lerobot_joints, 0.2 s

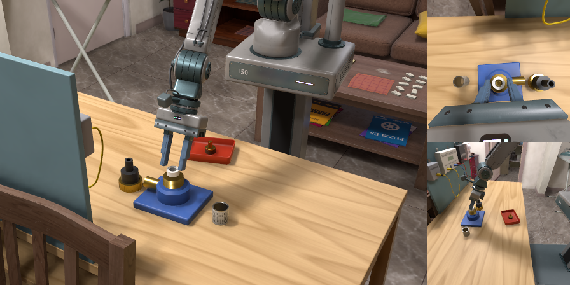R joints 7 49 7 89 -17 18 14, 725 -24 112, 42 -2 -91, -3 -100 1, 36. Torso joints 557. Base. Camera 1674 485 787, -80 -34 -50, -40 92 1
{"j1.pos": 6.9, "j2.pos": 48.9, "j3.pos": 7.3, "j4.pos": 89.4, "j5.pos": -17.2, "j6.pos": 17.9, "j7.pos": 13.8, "grip.pos": 32, "t1.pos": 556.6, "forward.pos": 0.0, "left.pos": 0.0, "turn_left.pos": 0.0}

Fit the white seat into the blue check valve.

{"j1.pos": 8.4, "j2.pos": 49.5, "j3.pos": 9.7, "j4.pos": 85.6, "j5.pos": -16.2, "j6.pos": 25.6, "j7.pos": 12.0, "grip.pos": 32, "t1.pos": 556.6, "forward.pos": 0.0, "left.pos": 0.0, "turn_left.pos": 0.0}
